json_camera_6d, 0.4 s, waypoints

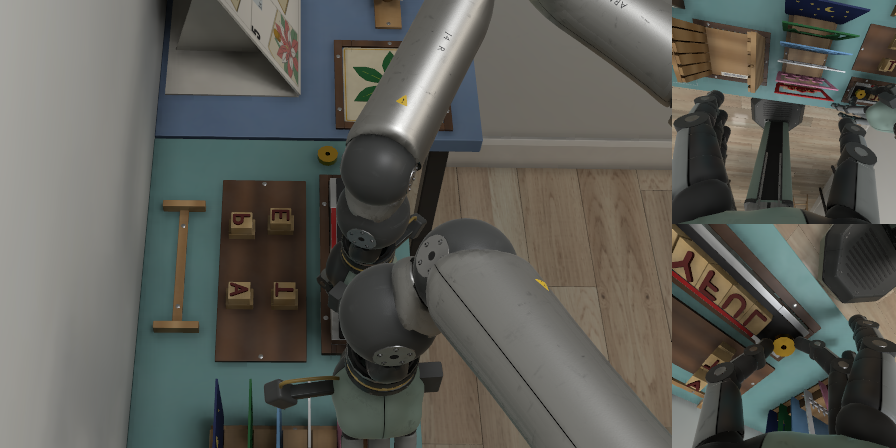R 27 113 1334, -5 54 84, 77 56 -31, 22, tips 0 -21 145, 23 78 145, 0 19 146, -23 79 145. L 30 196 1026, -5 55 84, -9 -84 54, 126, tips 0 76 145, 23 -74 147, 0 -74 147, -23 -74 147. Base. Camera 1214, 5 -55 -84
{"right": {"position": [0.027, 0.113, 1.334], "rotation": [0.636, -0.632, 0.443, 0.770, 0.556, -0.312], "gripper": 0.022, "thumb": [0.000, -0.021, 0.145], "index": [0.023, 0.078, 0.145], "middle": [0.000, 0.019, 0.146], "ring": [-0.023, 0.079, 0.145]}, "left": {"position": [0.030, 0.196, 1.026], "rotation": [-0.995, 0.051, -0.088, -0.091, -0.835, 0.543], "gripper": 0.126, "thumb": [0.000, 0.076, 0.145], "index": [0.023, -0.074, 0.147], "middle": [0.000, -0.074, 0.147], "ring": [-0.023, -0.074, 0.147]}, "base": [0.000, 0.000, 0.000]}

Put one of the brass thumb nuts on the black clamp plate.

{"right": {"position": [0.026, 0.115, 1.335], "rotation": [0.429, -0.744, 0.512, 0.902, 0.387, -0.192], "gripper": 0.026, "thumb": [0.000, -0.023, 0.145], "index": [0.023, 0.080, 0.143], "middle": [0.000, 0.021, 0.147], "ring": [-0.023, 0.080, 0.144]}, "left": {"position": [0.030, 0.196, 1.026], "rotation": [-0.995, 0.051, -0.087, -0.091, -0.835, 0.543], "gripper": 0.126, "thumb": [0.000, 0.076, 0.145], "index": [0.023, -0.074, 0.147], "middle": [0.000, -0.074, 0.147], "ring": [-0.023, -0.074, 0.147]}, "base": [0.000, 0.000, 0.000]}
